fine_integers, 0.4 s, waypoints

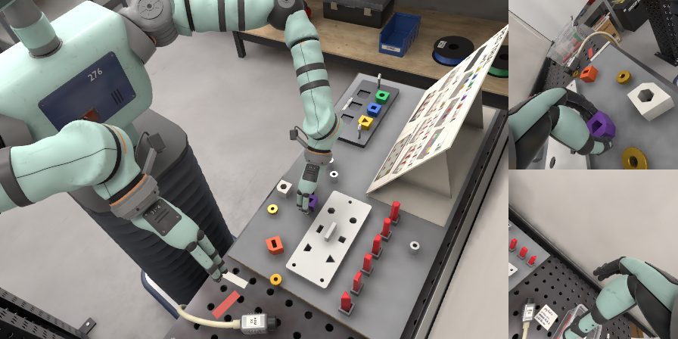R 525 -111 367, 0 0 -100, 100 0 0, 81, tips 13 -10 103, 18 89 104, 3 89 105. L 464 217 37, 0 0 -100, -28 96 0, 40, tips 13 -15 105, 17 -66 105, 4 -67 105. Base. Camera 823 -190 866, -51 38 -78, 75 64 -18
52486,-11060,36682,22191,22209,-10,8060,1261,-1027,10332,1783,8898,10428,339,8947,10526,46415,21670,3684,4511,-31070,11,3974,1284,-1455,10455,1742,-6637,10538,392,-6742,10530,0,0,0

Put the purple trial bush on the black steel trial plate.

52462,-11044,36694,22189,22209,-4,8060,1259,-1023,10334,1784,8896,10429,338,8945,10527,46422,21700,3628,4512,-31084,4,2912,1270,-1843,10440,1798,-5969,10519,393,-6054,10508,5,-2,0
